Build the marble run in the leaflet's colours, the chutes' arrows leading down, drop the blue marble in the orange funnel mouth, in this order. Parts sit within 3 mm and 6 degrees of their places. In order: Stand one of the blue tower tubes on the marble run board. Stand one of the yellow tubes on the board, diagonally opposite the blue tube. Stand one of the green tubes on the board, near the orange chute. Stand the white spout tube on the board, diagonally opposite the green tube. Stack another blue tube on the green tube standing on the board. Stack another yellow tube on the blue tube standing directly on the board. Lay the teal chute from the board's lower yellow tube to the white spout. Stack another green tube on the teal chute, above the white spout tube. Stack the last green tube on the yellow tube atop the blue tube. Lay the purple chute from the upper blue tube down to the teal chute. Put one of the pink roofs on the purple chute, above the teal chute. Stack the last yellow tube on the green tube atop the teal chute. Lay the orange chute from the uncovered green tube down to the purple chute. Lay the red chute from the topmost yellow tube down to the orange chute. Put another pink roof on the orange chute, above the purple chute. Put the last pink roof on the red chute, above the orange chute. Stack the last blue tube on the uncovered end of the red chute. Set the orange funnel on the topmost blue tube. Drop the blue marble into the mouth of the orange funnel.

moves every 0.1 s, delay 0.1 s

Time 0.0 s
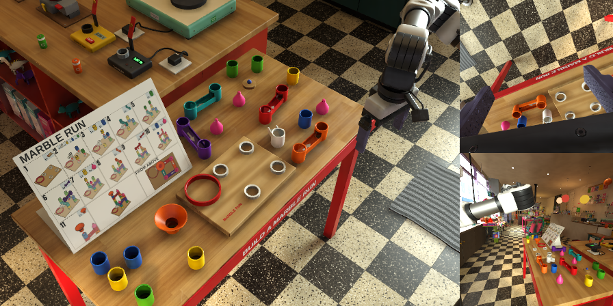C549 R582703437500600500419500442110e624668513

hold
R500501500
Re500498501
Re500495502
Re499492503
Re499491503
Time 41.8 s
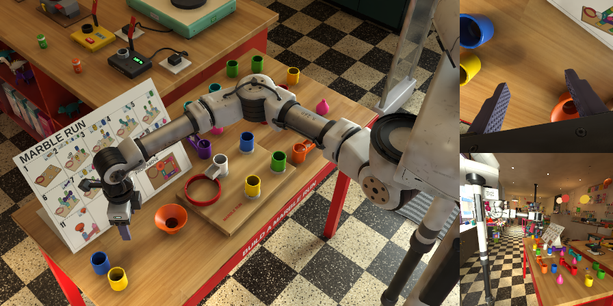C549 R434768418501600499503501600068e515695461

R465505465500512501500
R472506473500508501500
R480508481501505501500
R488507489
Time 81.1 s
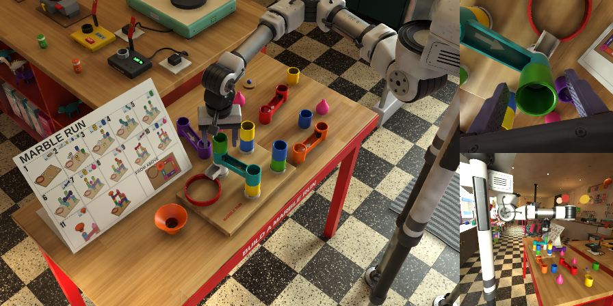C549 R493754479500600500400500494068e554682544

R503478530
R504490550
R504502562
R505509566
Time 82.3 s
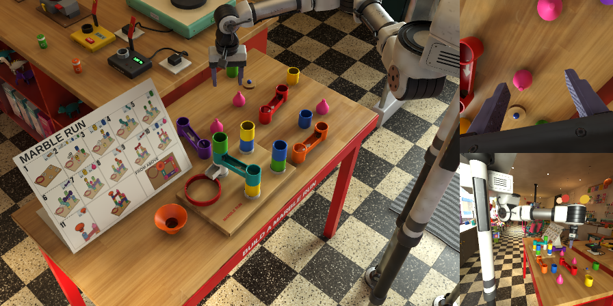C549 R498758549500600499400500494068e586684558

R506514567
R505514565
R505514562
R504515555
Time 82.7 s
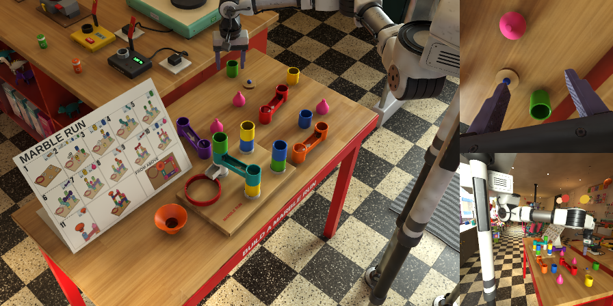C549 R500764577500600498400500494068e587688558

R503514546
R501513534
R501512523
R500509513
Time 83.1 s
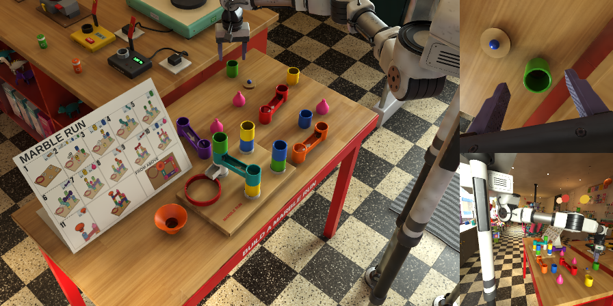C549 R502770594500600498400500494068e582693557

hold
R499501501
hold
hold
hold
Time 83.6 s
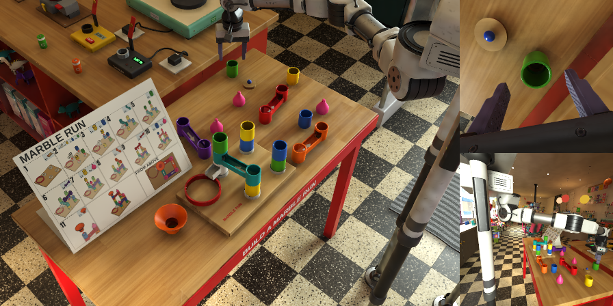C549 R502772596500600499400500494068e580695556

R500511499
R500522499
R500529499
R500528500
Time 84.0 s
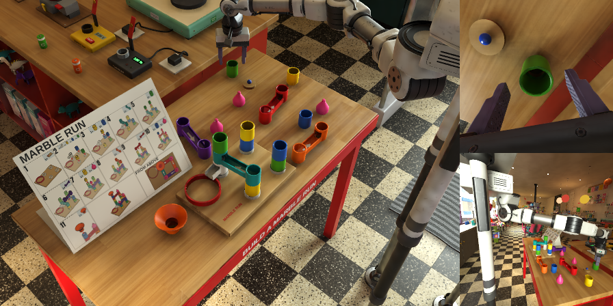C549 R502778596500600499400500494068e579697556

R500521500
R500513500
R500505500
R500502500
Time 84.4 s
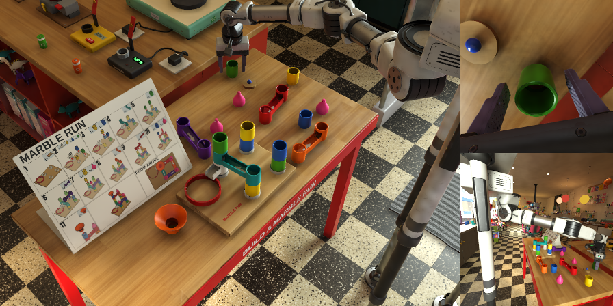C549 R502786596500600498400500494068e577702554

hold
hold
R500500500500500500460
R500500500500500500460
R500500500500500500460
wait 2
R500500500500500500460
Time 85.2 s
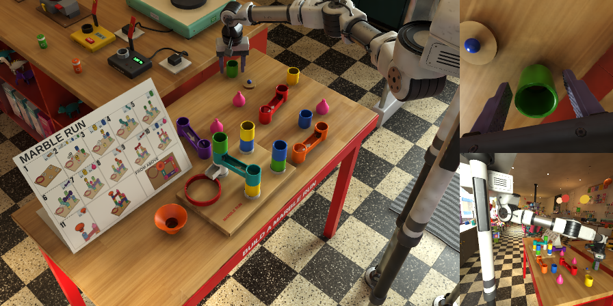C549 R502786596500600499400500494055e577702554

R500500500500500500460
R500500500500500500490
R500494498500500500490
R501482494500500500490
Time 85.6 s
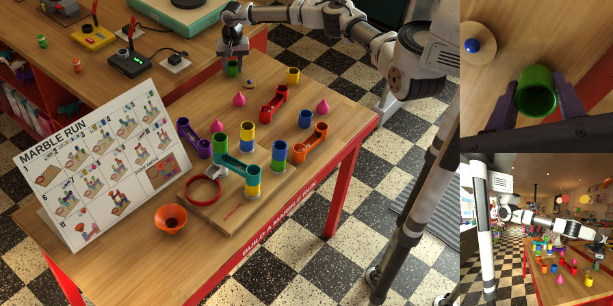C549 R502786596500600499400500494041e577702554

R502472482
R504468467
R505470453
R506474446
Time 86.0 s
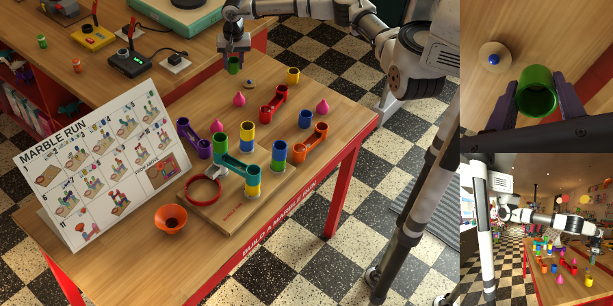C549 R503774586500600500400500494041e584696557

R506477441
R506479440e515488503
R506480439e511489502
R506481439e506491502
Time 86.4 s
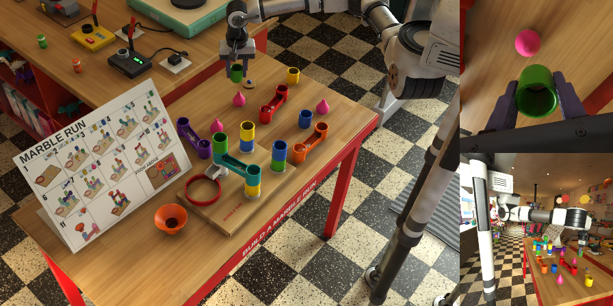C549 R505764563499600500400499494041e593688560

R506481439e502490500
R506481439e497487499
R506482438e494489499
R506482438
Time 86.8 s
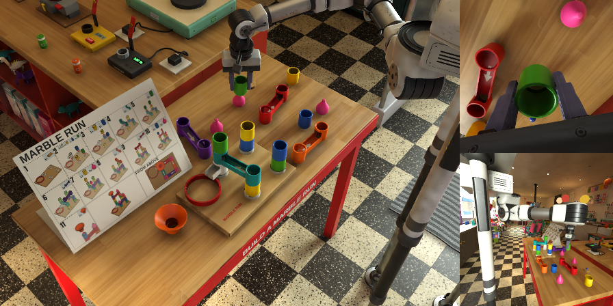C549 R508756538499600500400499494041e595683560

R505481441
R506486445
R505488452
R504492459
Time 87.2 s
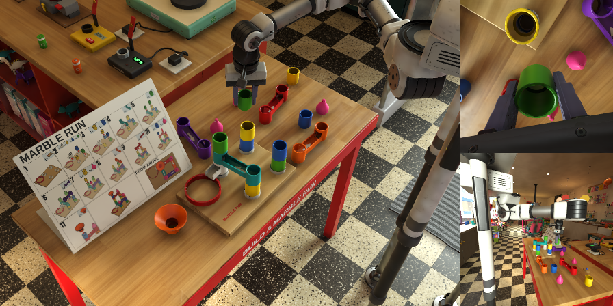C549 R511749514499600500400499494041e589679559

R503496468
R502501478
R502503486
R501502494
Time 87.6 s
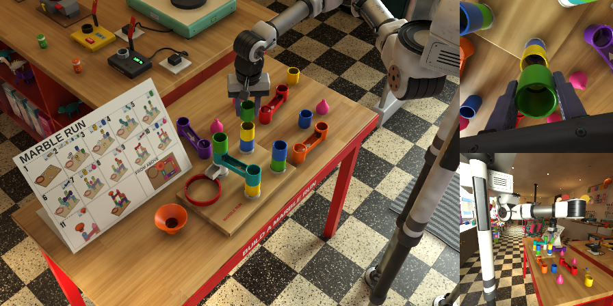C549 R512748503499600500400499494041e583678557

hold
hold
R500505500
R500511499
R500512499
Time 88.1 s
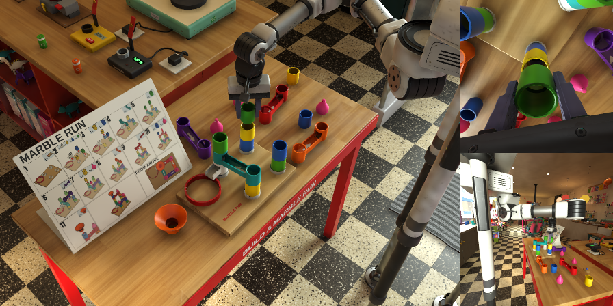C549 R512749502499600500400499494041e582678557

R500509499
R500506500
R500506500
R500505501
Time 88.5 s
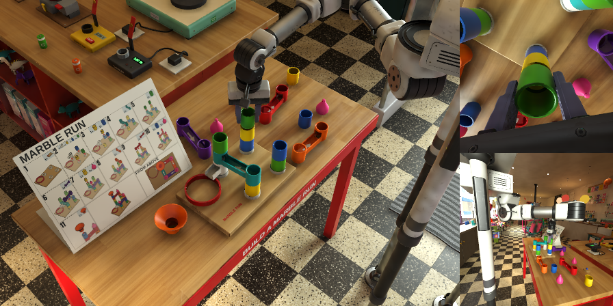C549 R512753501499600499400499494041e582680557

R500505500
R500504500
R500504500
hold
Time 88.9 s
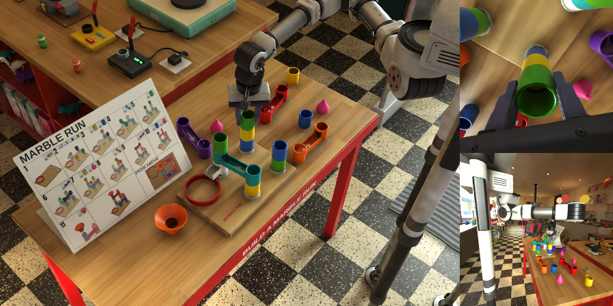C549 R512755501499600500400499494041e582681557

hold
R500502500500500500521
hold
hold
R500501500
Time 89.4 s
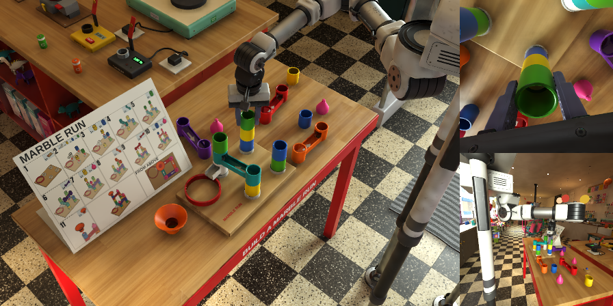C549 R512755501499600500400499494047e582682557

hold
hold
R500493500
R500480500
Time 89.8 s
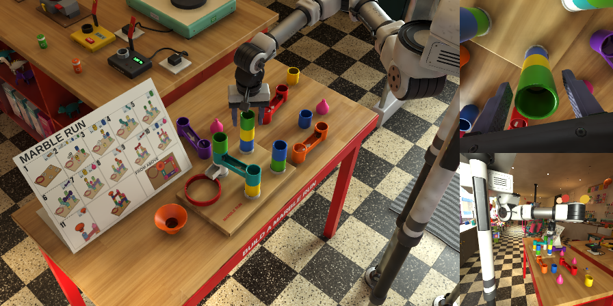C549 R512756501499600499400499494062e582682557

R497473508500498500500
R491475523500495500500
R480489534500490500500
R467506537500485500500
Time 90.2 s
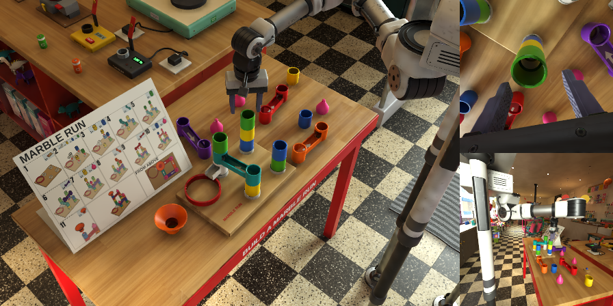C549 R510746507499600500401499489062e584677557

R455520528500481500500
R446525512500479500500
R445527499501479500500
R448527493501481500500
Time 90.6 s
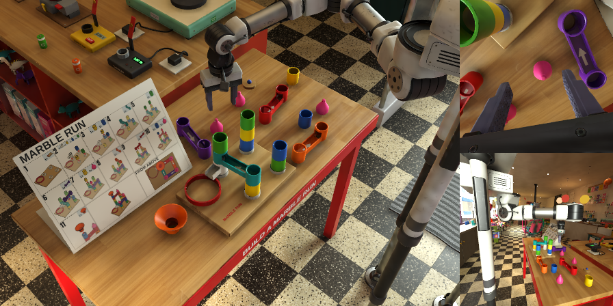C549 R491754516500600499407500462062e574682555

R458528492500485501500
R469529493500489501500
R481527496501493501500
R490523497501496501500
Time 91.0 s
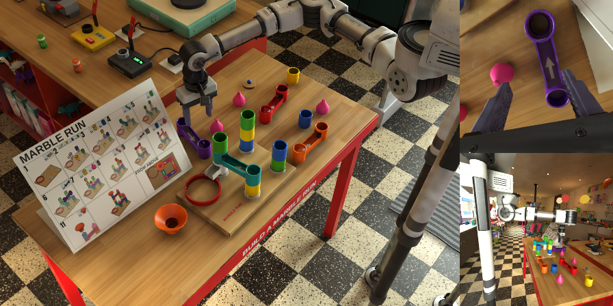C549 R475766513501600499417500445062e558689546

R496515498500498501500
R499507499
hold
hold
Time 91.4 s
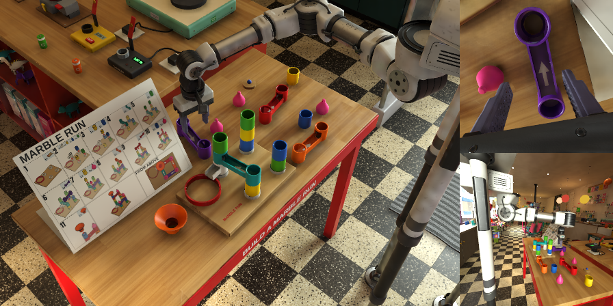C549 R474771513500600499418500443062e555692544

R500513500
R500525500
R500532500
R500530500
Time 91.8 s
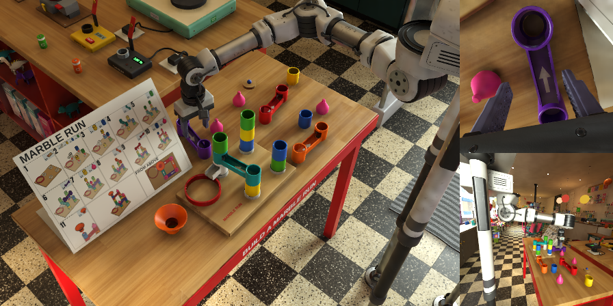C549 R474778513500600499418499443062e555695544

R500523500
R500515500
R500507500500499500500
hold
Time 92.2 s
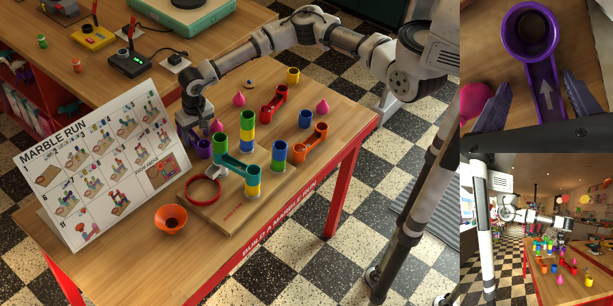C549 R474786513500600499418499443062e554700542

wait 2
R500500500500500500460
R500500500500500500460
R500500500500500500460
R500500500500500500460
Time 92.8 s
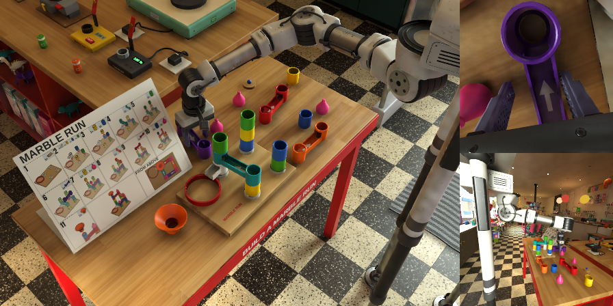C549 R474787513500600499419499442056e554700542

R500500500500500500460
R500500500500500500469
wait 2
R500493500500502500500e501500501
R500480500500504500500
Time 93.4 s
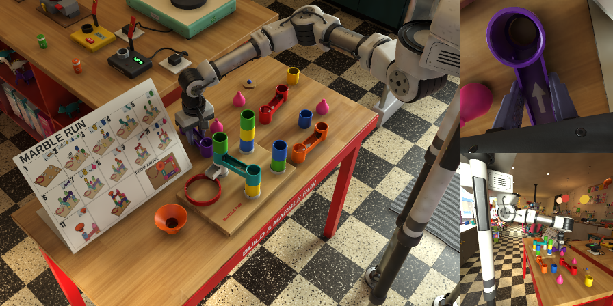C549 R474787513500600499419499442030e554700542

R501465500500509500500
R502452499500516500500
R504443496500523500500
R506439495500528499500
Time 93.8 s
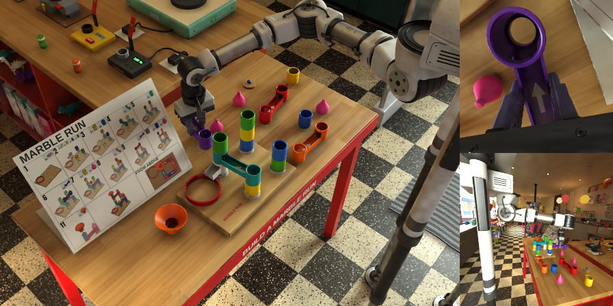C549 R474777513500600499413500450030e556694544

R511440491500531499500
R517442487500532500500
R524449482500530500500e514475507
R529459477500526500500
